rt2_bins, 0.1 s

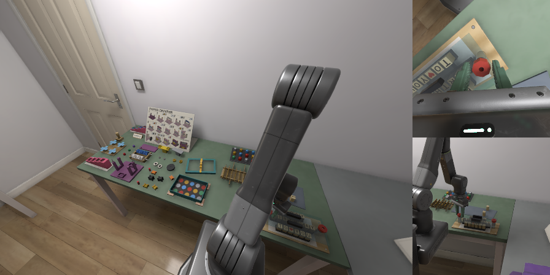R 313 -150 69, 0 0 -100, 52 86 0, 38. Base. Camera -87 29 751, 75 27 -60, 34 -94 0

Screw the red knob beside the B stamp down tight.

0 128 128 129 128 128 168 167 128 128 128
